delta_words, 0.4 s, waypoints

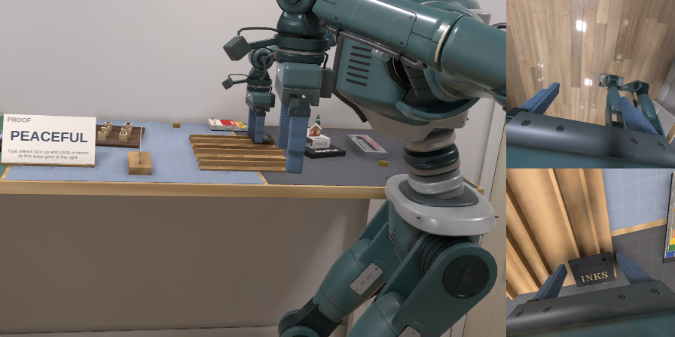R 40 414 1718, 1 100 0, -18 0 98, 91. L 67 220 832, 0 100 0, -4 0 100, 110. Base. Camera 1264, 2 29 96, 100 -8 0

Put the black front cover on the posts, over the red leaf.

R up 1 tipaway 0 close 20 L right 0 B500499500
